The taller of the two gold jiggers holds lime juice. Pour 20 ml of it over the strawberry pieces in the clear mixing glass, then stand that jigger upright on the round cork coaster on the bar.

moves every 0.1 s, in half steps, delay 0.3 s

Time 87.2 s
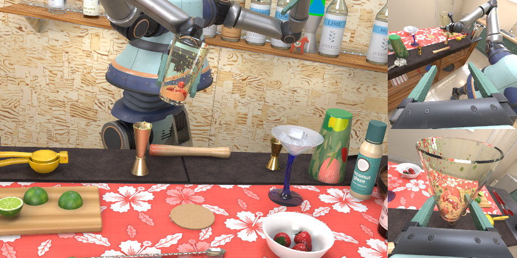C523 R499591526490539409403476500069e444534578 L568558653444545431417468546080e602591732

R551578515501502490500e581538476
R539586512500502496500e573554475
R525588511e564556480
R513580507502502500500
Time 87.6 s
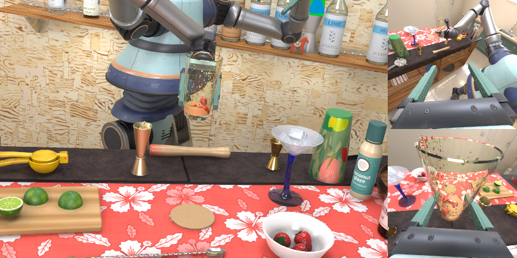C523 R514602530496540409400499504069e460538574 L568558653444545431417468546080e602591732

R507572507
R504554504
R500536502
R500516500
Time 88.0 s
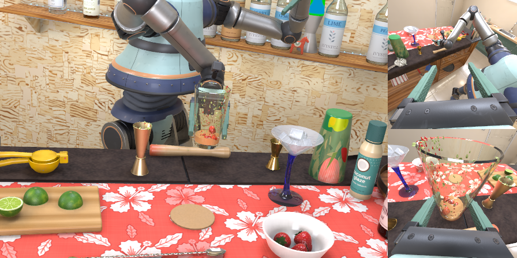C523 R521621531495540409400500506069e475549569 L568558653444545431417468546080e602591732

R500504502
R500498502
hold
hold
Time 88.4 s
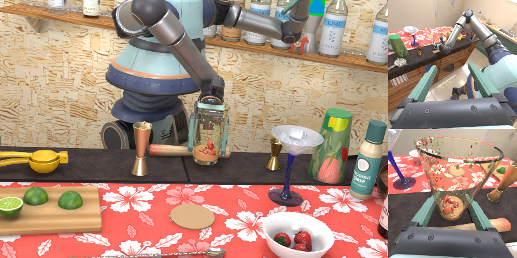C523 R521630531495541409400500506069e480554568 L568558653444545431417468546080e602591732

R500502500
R500506500
R500508502
R500510502
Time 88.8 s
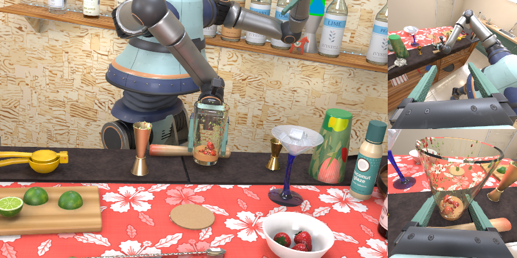C523 R521630531495541409400500506069e480554568 L568558653444545431417468546080e602591732

R500510502
R500510500
R500508500
R500510502
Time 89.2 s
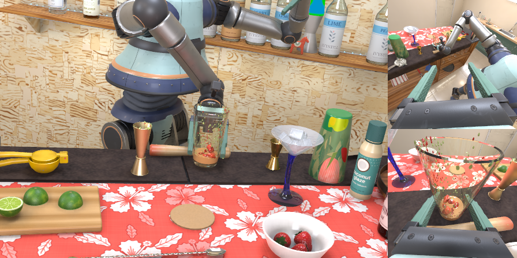C523 R521632531495541409400500506069e481555568 L568558653444545431417468546080e602591732

R500498500
hold
hold
R500498502
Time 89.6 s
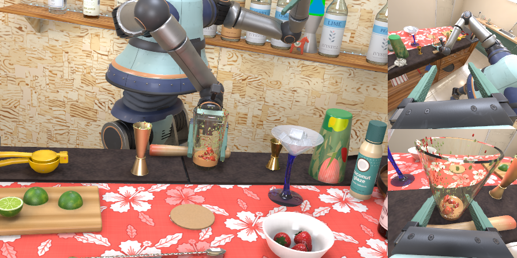C523 R521633531495540409400500506069e482557568 L568558653444545431417468546080e602591732

hold
hold
hold
hold
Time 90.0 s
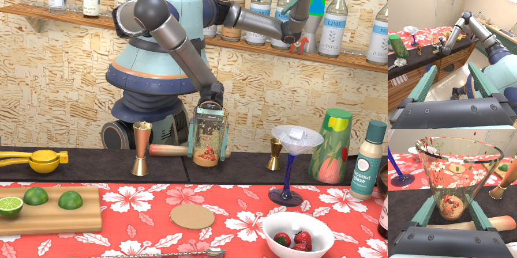C523 R521633531495541409400500506069e481556568 L568558653444545431417468546080e602591732

hold
hold
hold
hold
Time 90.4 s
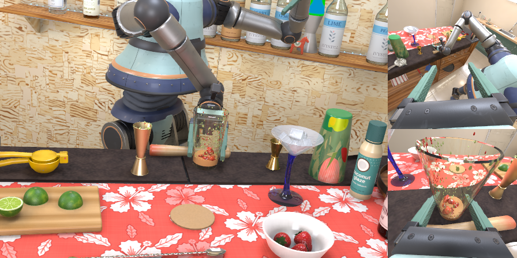C523 R522633531495541409400500506069e481556568 L568558653444545431417468546080e602591732

hold
hold
hold
hold
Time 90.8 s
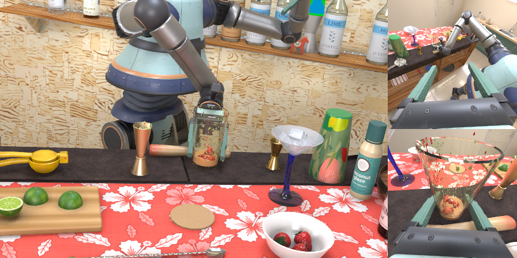C523 R522633531495541409400500506069e481556568 L568558653444545431417468546080e602591732

hold
hold
hold
hold
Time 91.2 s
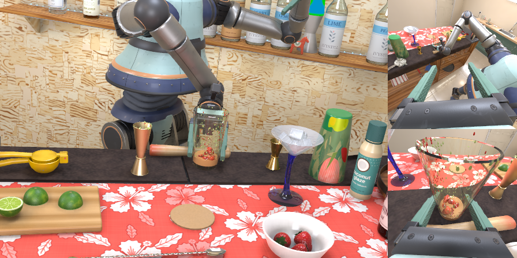C523 R522633531495541409400500506069e481556568 L568558653444545431417468546080e602591732

hold
hold
hold
hold
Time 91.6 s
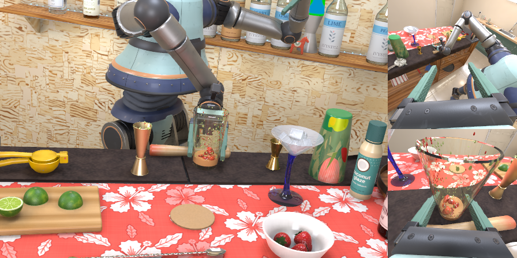C523 R522633531495541409400500506069e481556568 L568558653444545431417468546080e602591732

hold
hold
hold
hold
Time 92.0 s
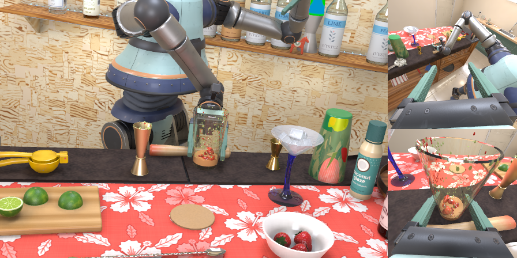C523 R522633531495541409400500506069e481556568 L568558653444545431417468546080e602591732

hold
R500500500500500500511
hold
hold
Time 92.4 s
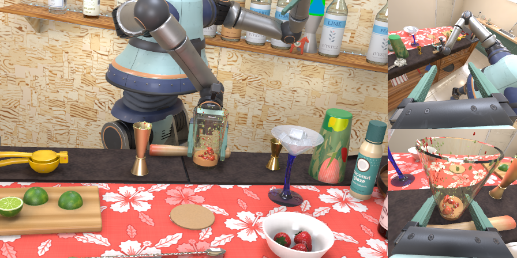C523 R522633531495541409400500506069e481556568 L568558653444545431417468546080e602591732

hold
hold
hold
R500500502
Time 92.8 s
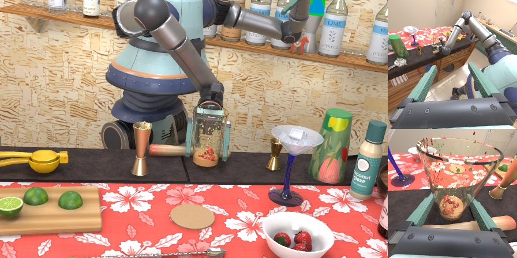C523 R522633531495541409400500506080e481556568 L568558653444545431417468546080e602591732

R501494514
R501486532
R501474550
R501466564
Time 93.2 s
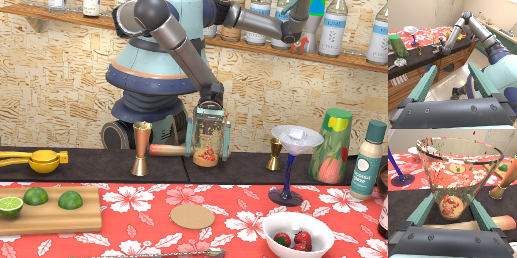C523 R522633531495541409400500506080e481556568 L568558653444545431417468546080e602591732

R496456574504498500500
R490448579510498501500
R473444568520496500500
R453442549526494501500
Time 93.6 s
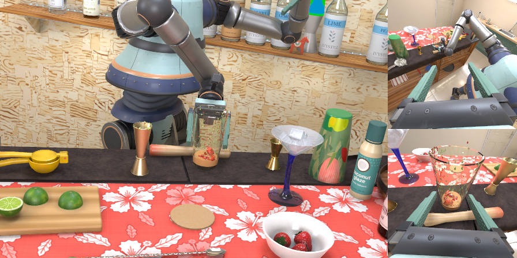C523 R522628542495541409400500506080e483553570 L568558653444545431417468546080e602591732

R436448518530492501500
R425460490530492503500
R424474472526494503500
R429484463522496500500
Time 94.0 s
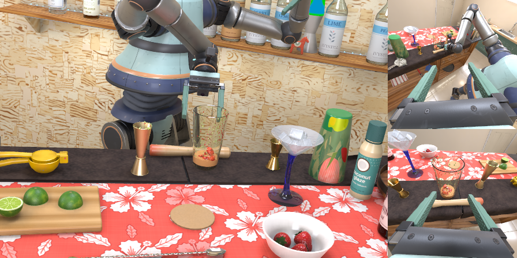C523 R516616557498553415400499502080e472544571 L568558653443545431418468547080e602591732

R434488457520496500500
R439494452518496502500
R441502448516496502500e443666528
R441508444516498504500e465628533
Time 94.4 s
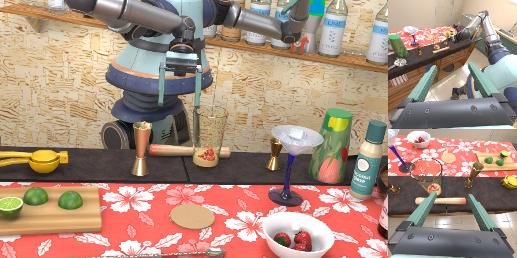C523 R501610553503570428400499496080e434554572 L568558653443545431418468547080e602591732

R440514438514500503500e481586532
R454516439512498503500
R469520445
R486516460502500500500
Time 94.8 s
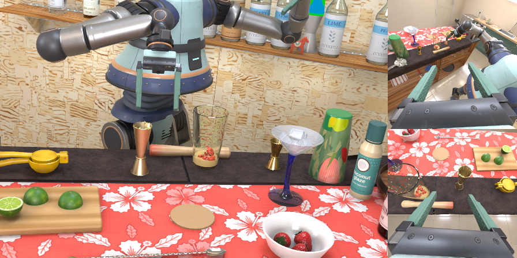C523 R489611542506579439400500491080e418588578 L568558653444545431417468546080e602591732

R496506483
hold
R500500500
hold
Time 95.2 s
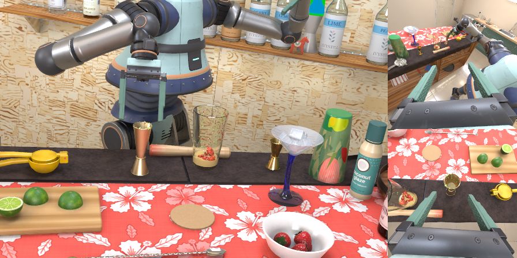C523 R482615531506583445401500490080e417596581 L568558653444545431417468546080e602591732

R500508498500500500466
R505524492
R506540482
R507554475
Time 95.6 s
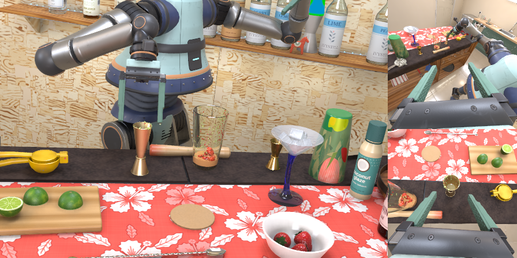C523 R482615531506583444401500490080e417596581 L568558653444545431417468546080e602591732

R507558471
R505554468
R503542472
R502530478
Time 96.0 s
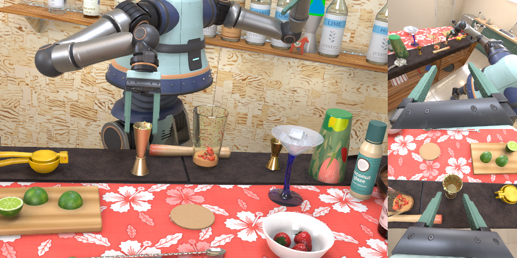C523 R483621528506583444400500490053e416597582 L568558653444545431417468546080e602591732

R501520486
hold
R500502500
hold
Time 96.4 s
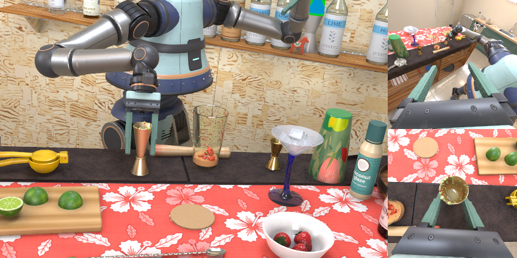C523 R484632521506583445400500490046e416598582 L568558653444545431417468546080e602591732

R500500500
R500500500500500502460
R500500500500500502460
R500500500500500500460
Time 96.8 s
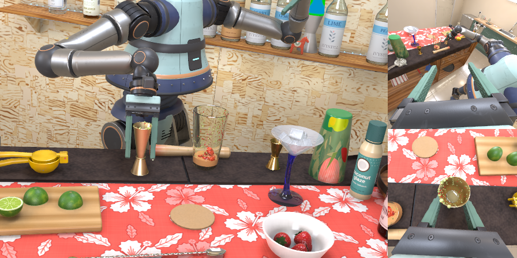C523 R484634521506583444400501490046e416598582 L568558653444545431417468546080e602591732

R500500500500500500467
hold
hold
hold
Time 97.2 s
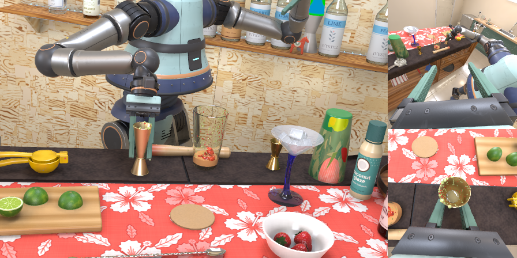C523 R484634521505583444400500490026e416597582 L568558653444545431417468546080e602591732

hold
hold
hold
hold
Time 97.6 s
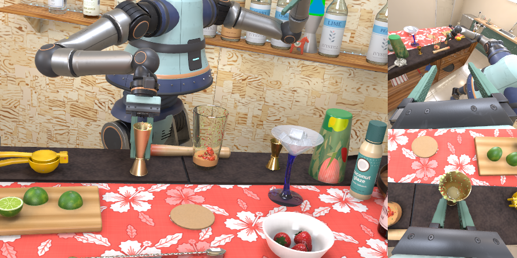C523 R484634521505583444400500490022e416597582 L568558653444545431417468546080e602591732

hold
hold
hold
hold
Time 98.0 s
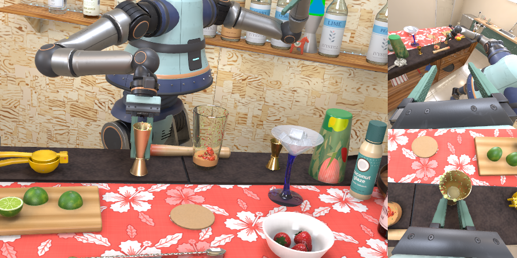C523 R484634521505583444400500490021e416597582 L568558653444545431417468546080e602591732

R507482493
R516466482500498498500
R532464465500494498500
R543466448498490500500
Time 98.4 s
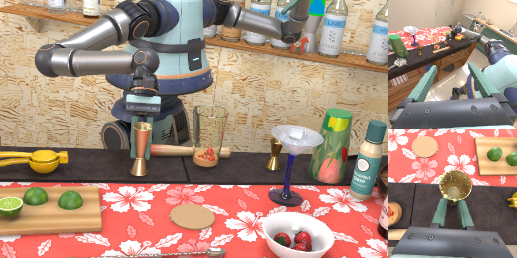C523 R484634521505583444400500490021e416597582 L568558653444545431417468546080e602591732

R548474441496490500500e540352464
R553480437496488500500e559350472
R561492436498488498500e579392476
R566496426498486498500
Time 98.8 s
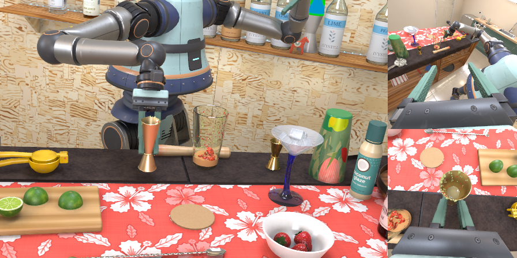C523 R490627513507583444401500486021e420583575 L568558653444545431417468546080e602591732

R566504424498486498500
R566508424496486498500
R559516434496488498500
R552522441498490498500
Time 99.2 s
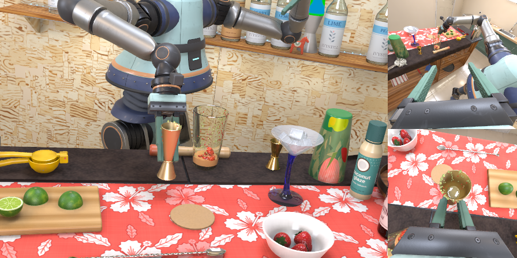C523 R501624498512582443402499479021e437557570 L568558653444545430417468546080e602591732

R537528457498492500500
R523532472498496500500
R509524487e526512497
R503510494
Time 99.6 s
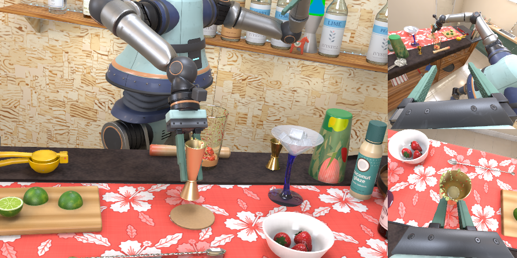C523 R514626483517580443404500471021e456557565 L568558653444545430417468546080e602591732

hold
hold
hold
hold
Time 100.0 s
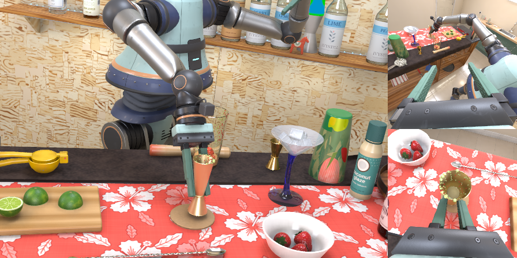C523 R517630479518580443405500469021e463560565 L568558653444545431417468546080e602591732

hold
R498500500
hold
hold
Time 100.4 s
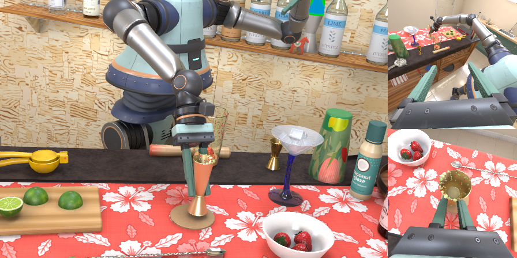C523 R517630479518580443405500469021e463560565 L568558653444545431417468546080e602591732

hold
R498500500
R494502497
R490502495e502496500
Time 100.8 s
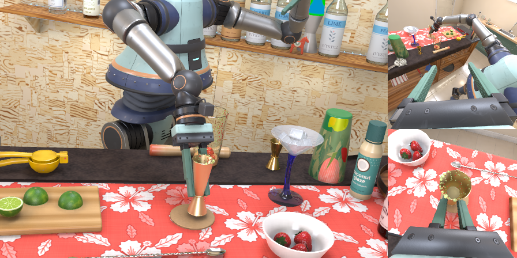C523 R517630479518580443405500469021e463560565 L568558653444545431417468546080e602591732

R490502495e504494500
R494502495e502498500
R496506498e500502500
R498508498
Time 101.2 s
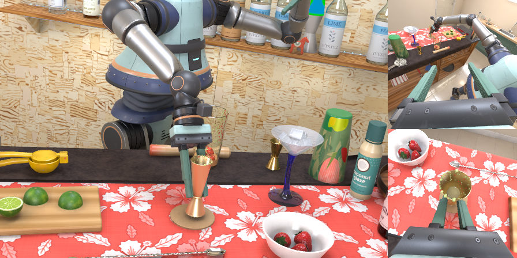C523 R515631478518580443405500469021e463560565 L568558653444545431417468546080e602591732

R500510500
R500510500
R500512502
R500498500
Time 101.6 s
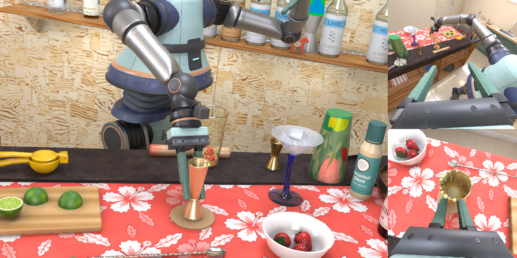C523 R514632477518580443405500469021e463560565 L568558653444545431417468546080e602591732

hold
hold
hold
hold
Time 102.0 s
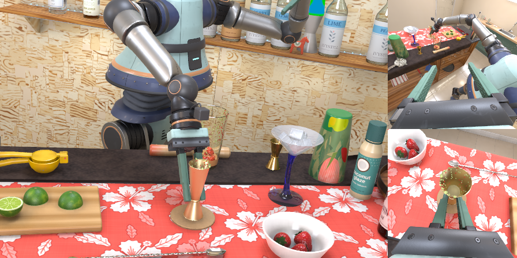C523 R515633477518579442405500469020e463560565 L568558653444545430417468546080e602591732

hold
R498500500500500500532
hold
hold
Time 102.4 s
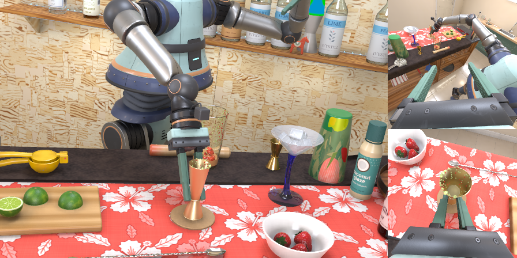C523 R515632477518580443405500469020e464560564 L568558653444545431417468546080e602591732

hold
hold
hold
hold
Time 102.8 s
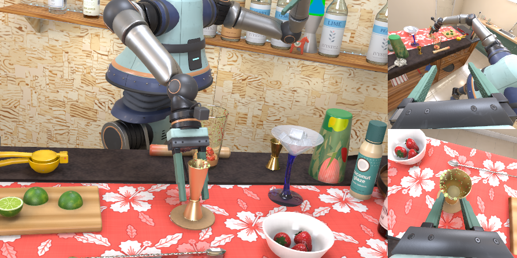C523 R514632477518580443405500469041e463560565 L568558653444545431417468546080e602591732

hold
R499492506
R497480514
R492462523
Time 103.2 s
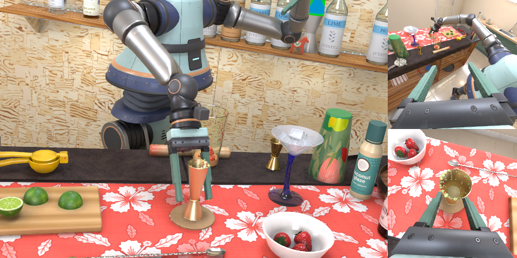C523 R514632477518580443405500469052e463560565 L568558653444545431417468546080e602591732

R491450533
R488438539
R486428541
R486428541
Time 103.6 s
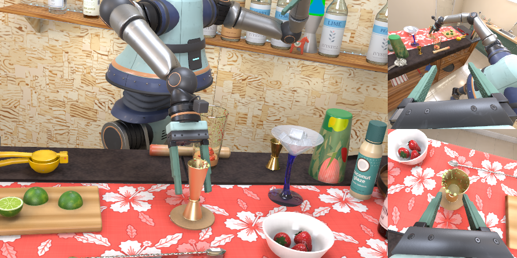C523 R513628480518580443405500469052e460556566 L568558653444545431417468546080e602591732

R488434537
R491442529
R492456521
R495472514
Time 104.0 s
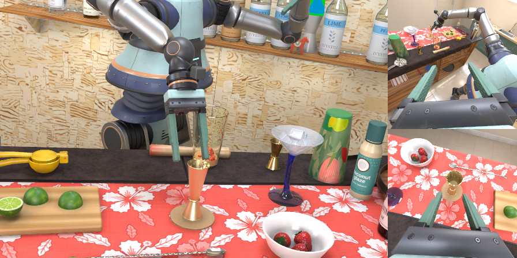C523 R511614489519580443405500469052e449547570 L568558653444545431417468547080e602591732

R497488506
hold
hold
hold
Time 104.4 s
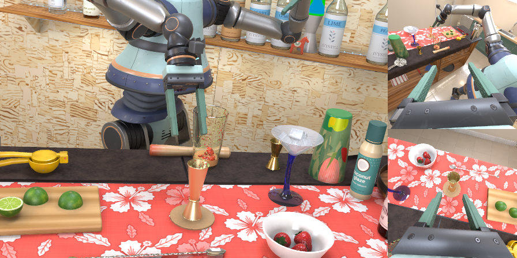C523 R509604494519580443405500469052e444543573 L568558653444545431417468546080e602591732

hold
hold
R502500500
hold
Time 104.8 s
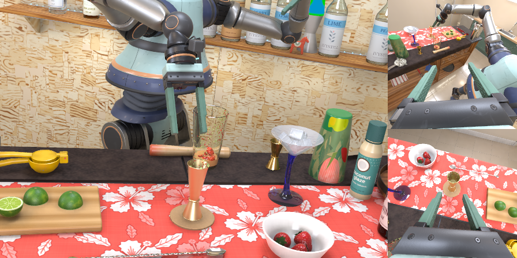C523 R509604495519580443405500469052e444543573 L568558653444545431417468546080e602591732

hold
hold
hold
hold
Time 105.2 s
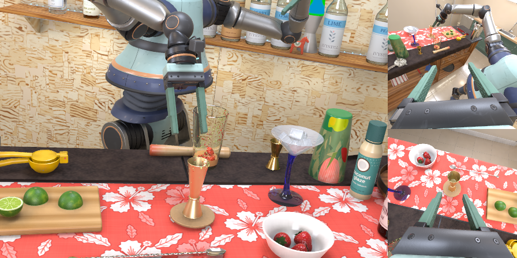C523 R509603495519580443405500469052e444543573 L568558653444545431417468546080e602591732

hold
hold
hold
hold
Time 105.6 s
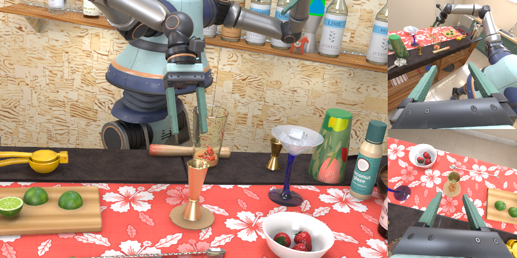C523 R509603495519580443405500469052e444543573 L568558653444545431417468546080e602591732

hold
hold
hold
hold
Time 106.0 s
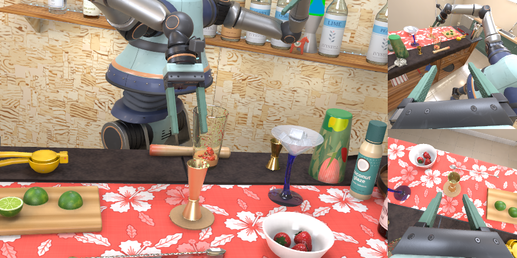C523 R509603495519580443405500469052e444543573 L568558653444545431417468546080e602591732

hold
hold
hold
hold
